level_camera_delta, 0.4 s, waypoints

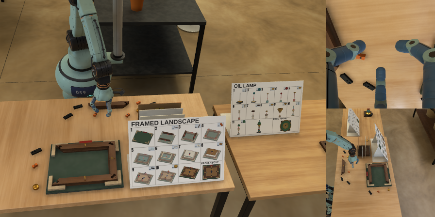R -201 1135 1220, 0 100 -1, -44 -1 -90, 53, tips 0 -35 147, 30 17 147, -30 18 147. Base. Camera 1221, 5 67 74, 100 -8 0

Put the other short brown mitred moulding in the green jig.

R506525604501437501499t500499500i500500500m500500500 B500500500
